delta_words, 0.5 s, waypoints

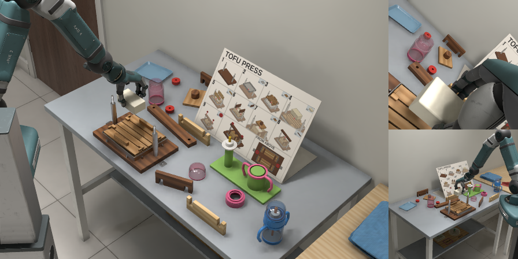R -199 1144 1504, 1 100 -1, 72 0 69, 45, tips 16 16 125, 21 76 125, 5 76 125. Base. Camera 2137, 1 65 76, 100 -1 0

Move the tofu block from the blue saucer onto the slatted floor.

R right 3 down 70 near 3 tipnear 1 close 14t500507499i500496499m500497499
